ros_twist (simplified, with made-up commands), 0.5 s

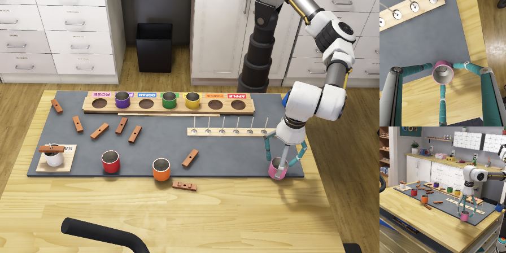R 399 -695 913, 0 0 -100, 97 -24 0, 65, tips 0 -39 199, 34 19 199, -34 20 199. Base. Camera 533 -1451 1818, -37 58 -72, 82 57 3

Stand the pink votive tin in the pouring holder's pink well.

twist: {linear: {x: 0.000, y: -0.001, z: 0.001}, angular: {x: 0.00, y: 0.00, z: 0.00}}
gripper: {position: 0.037}
thumb: {thumb_x: 0.000, thumb_y: 0.014, thumb_z: -0.001}
index: {index_x: -0.015, index_y: -0.009, index_z: -0.001}
middle: {middle_x: 0.015, middle_y: -0.009, middle_z: -0.001}
cmd_vel: {linear: {x: 0.000, y: 0.000}, angular: {z: 0.000}}
